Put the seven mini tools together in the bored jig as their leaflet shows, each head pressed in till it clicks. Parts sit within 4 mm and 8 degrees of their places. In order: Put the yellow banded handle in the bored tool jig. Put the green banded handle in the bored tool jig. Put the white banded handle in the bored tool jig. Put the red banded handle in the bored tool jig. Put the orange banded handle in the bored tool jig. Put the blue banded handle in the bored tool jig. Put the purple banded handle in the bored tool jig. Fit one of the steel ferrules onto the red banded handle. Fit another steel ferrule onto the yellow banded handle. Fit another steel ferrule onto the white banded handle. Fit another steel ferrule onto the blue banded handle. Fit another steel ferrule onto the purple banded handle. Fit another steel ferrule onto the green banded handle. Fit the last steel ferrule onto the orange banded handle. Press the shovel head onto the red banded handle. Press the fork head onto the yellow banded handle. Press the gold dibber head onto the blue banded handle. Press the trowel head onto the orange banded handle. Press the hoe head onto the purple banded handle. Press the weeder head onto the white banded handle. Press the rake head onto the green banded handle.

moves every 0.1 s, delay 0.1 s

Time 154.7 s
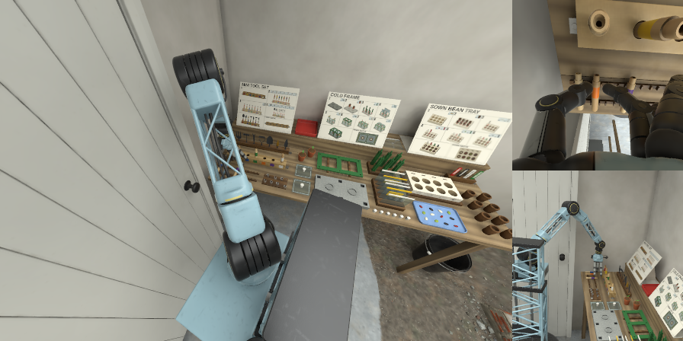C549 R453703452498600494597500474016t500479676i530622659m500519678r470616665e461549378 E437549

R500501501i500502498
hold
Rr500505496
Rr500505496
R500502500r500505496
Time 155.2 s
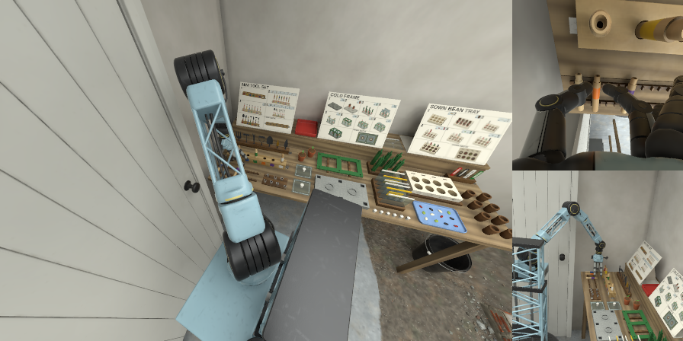C549 R453703452498600494596500474016t500479676i530625657m500519678r470620661e462550378 E437549

R500507501r500504496
R500512501
R500516501500501500500r500503497
R500516501
R500514500
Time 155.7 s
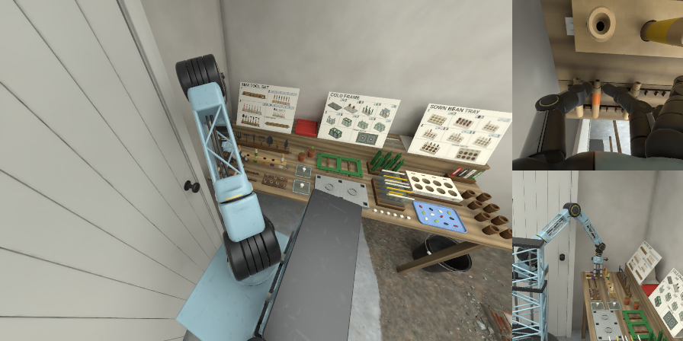C549 R453709452498600493596500473016t500479676i530625657m500519678r470622660e461553381 E437549

R501509499t500502500m500497500r500503497
R501505499t500505500m500495500
R500503500m500495500
Rt500505500m500495500
Rt500501499i500499501m500496498
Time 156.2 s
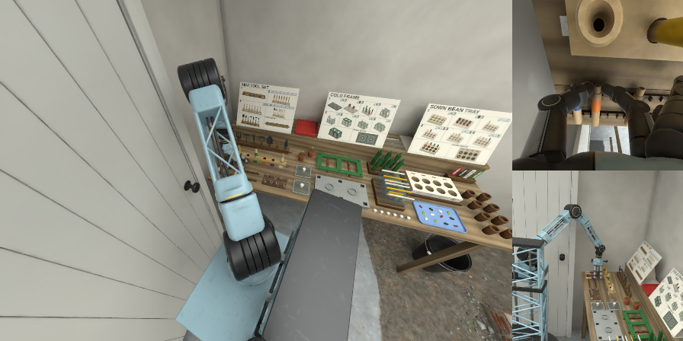C549 R453713452498600494596500473010t500482676i530625657m500516679r470621660e461555383 E437549

Rt500505498i500495504m500490496r500501499
Rt500508496i500493506m500485493r500497502
Rt500510496i500493506m500485494r500493505
Rt500511496i500492506m500485494r500493505
Ri500492506r500496503
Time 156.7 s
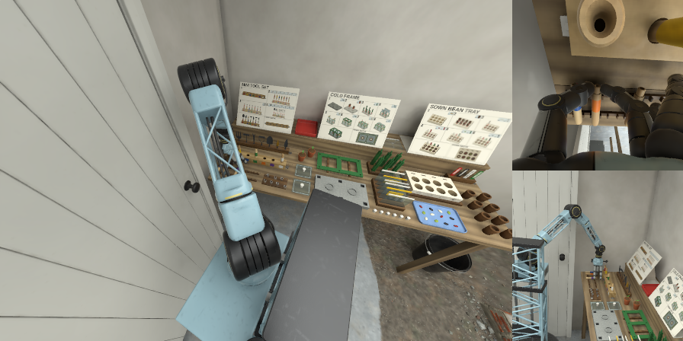C549 R453713452498600494596500473007t500483676i530618663m500514677r470612668e461555383 E437549

Ri500492506r500499500
R500497500i500492505r500501499
R500492500i500492505r500501499
R501486499501500500500i500492505
R503479499506500501500i500492504
